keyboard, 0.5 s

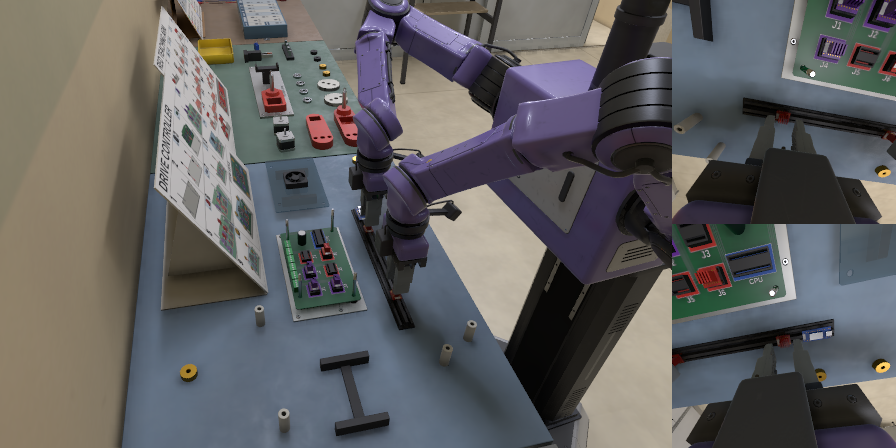R 87 643 806, 0 100 0, -21 0 98, 27. L 128 643 620, 0 100 0, -23 0 97, 27. Base. Camera 696, 2 64 77, 100 -3 0

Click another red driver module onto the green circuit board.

R> f16
